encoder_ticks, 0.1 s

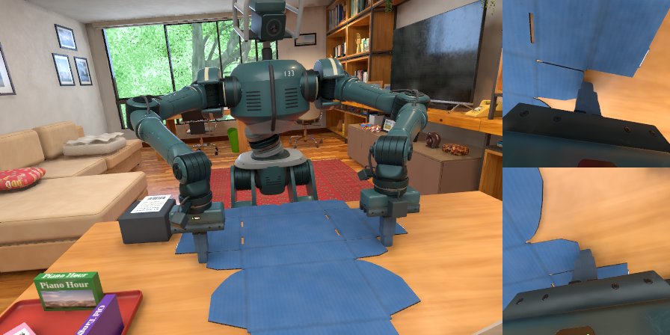R joints 84 32 -105 69 -90 72 38, 559 -222 12, 1 -1 -100, 0 -100 1, 0. L joints 74 30 -87 69 -102 80 40, 558 196 12, 1 0 -100, 0 100 0, 0. Torso joints 373. Base. Camera 1118 -108 377, -96 2 -29, 4 100 -7
3003,2413,858,2839,1029,2865,2483,0,2889,2393,1061,2837,892,2963,2501,0,373,0,0,2048

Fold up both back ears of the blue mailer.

3007,2410,862,2843,1033,2866,2486,0,2888,2393,1062,2838,894,2960,2500,0,373,0,0,2048
